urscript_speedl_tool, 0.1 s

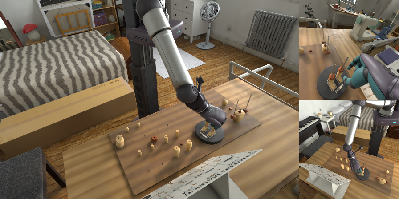R 236 592 518, 11 96 26, 92 0 -40, 15, tips 15 26 124, 15 67 125, 7 44 65, -10 42 57, -22 41 52. Base. Camera 721, -5 64 76, 100 8 0

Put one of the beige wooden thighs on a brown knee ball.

speedl(in_tool([-0.195, -0.123, -0.037, -0.11, -0.02, 0.44]), a=5)
rq_move(214)
set_thumb([0.000, 0.000, 0.000])
set_index([0.000, 0.000, 0.000])
set_middle([0.000, 0.005, 0.018])
set_ring([0.001, 0.006, -0.011])
set_little([-0.008, 0.004, -0.010])
set_base([0.000, 0.000, 0.00])
